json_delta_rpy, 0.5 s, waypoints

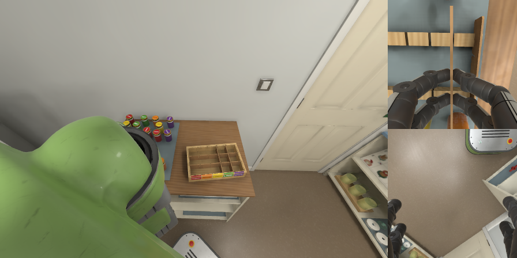R 379 -369 1065, 0 0 -100, 0 100 0, 126, tips 18 -74 147, 18 74 147, -18 74 147, -18 -74 147. L 166 586 959, 0 1 -100, -78 -62 0, 0, tips 19 5 146, 18 -8 146, -18 -7 146, -18 6 146. Base. Head 42 47. Camera 91 55 1670, 51 45 -73, 67 -74 0

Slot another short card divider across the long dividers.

{"right": {"position": {"x": -0.1, "y": -0.6, "z": -0.1}, "rotation": {"roll": 0.1, "pitch": -0.1, "yaw": 0.0}}, "left": {"position": {"x": 63.3, "y": -34.1, "z": 68.8}, "rotation": {"roll": -0.6, "pitch": -0.3, "yaw": -13.2}, "thumb": {"thumb_x": 0.0, "thumb_y": -21.3, "thumb_z": -12.2}, "index": {"index_x": 0.0, "index_y": 29.3, "index_z": -18.2}, "middle": {"middle_x": 0.0, "middle_y": 31.0, "middle_z": -19.4}, "ring": {"ring_x": 0.0, "ring_y": -29.6, "ring_z": -18.3}}, "base": {"forward": -0.1, "left": 0.1, "turn_left": 0.0}, "head": {"pan": -0.1, "tilt": 0.0}}
